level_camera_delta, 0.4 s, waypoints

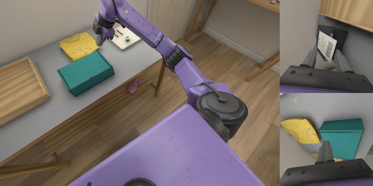R -208 397 507, -49 87 5, 53 35 -77, 0. L -802 458 114, -64 49 60, 36 87 -33, 51. Base. Camera 553, 0 88 47, 100 0 0

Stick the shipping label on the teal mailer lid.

R500500499 L493506507500502500500 B500500500
